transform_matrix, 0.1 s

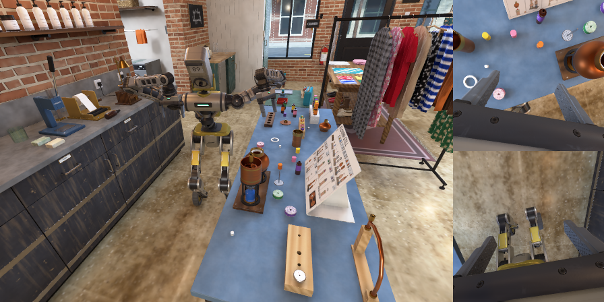R 314 -134 281, 0 0 -100, 0 -100 0, 110. L 298 421 297, 21 24 -95, 77 -63 1, 91. Base. Camera 1474 339 751, -85 -12 -51, -12 99 -4
right matrix: 1.000 -0.001 0.002 0.314 -0.001 -1.000 0.001 -0.134 0.002 -0.001 -1.000 0.281; gripper: 0.110
left matrix: 0.599 0.773 0.207 0.298 0.734 -0.634 0.244 0.421 0.320 0.006 -0.948 0.297; gripper: 0.091
base: 0.000 0.000 0.000

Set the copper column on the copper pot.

right matrix: 1.000 -0.001 0.001 0.315 -0.001 -1.000 0.001 -0.134 0.001 -0.001 -1.000 0.281
left matrix: 0.600 0.774 0.205 0.299 0.734 -0.634 0.245 0.421 0.319 0.004 -0.948 0.297
base: -0.033 0.000 0.020
